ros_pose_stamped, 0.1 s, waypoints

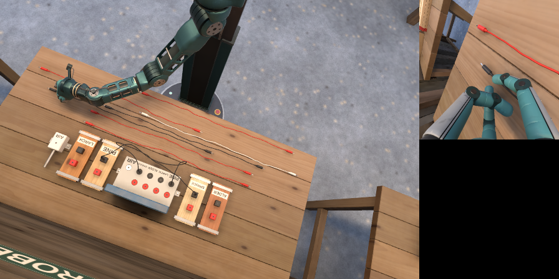R 403 -546 44, 0 -70 -71, 0 71 -70, 24, tips 0 30 107, 14 8 152, -14 8 152. Base. Camera 728 119 1194, -31 5 -95, -34 93 16
pose: {position: {x: 0.4031, y: -0.5464, z: 0.0444}, orientation: {x: 0.000, y: -0.926, z: 0.378, w: 0.000}}
gripper: {position: 0.0242}
thumb: {thumb_x: 0.0000, thumb_y: 0.0296, thumb_z: 0.1068}
index: {index_x: 0.0136, index_y: 0.0078, index_z: 0.1520}
middle: {middle_x: -0.0138, middle_y: 0.0079, middle_z: 0.1521}
base: {forward: 0.0000, left: 0.0000, turn_left: 0.000}

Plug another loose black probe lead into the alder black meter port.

pose: {position: {x: 0.4031, y: -0.5466, z: 0.0373}, orientation: {x: -0.002, y: -0.926, z: 0.378, w: -0.002}}
gripper: {position: 0.0241}
thumb: {thumb_x: 0.0000, thumb_y: 0.0297, thumb_z: 0.1063}
index: {index_x: 0.0136, index_y: 0.0082, index_z: 0.1521}
middle: {middle_x: -0.0135, middle_y: 0.0081, middle_z: 0.1521}
base: {forward: 0.0000, left: 0.0000, turn_left: -0.001}
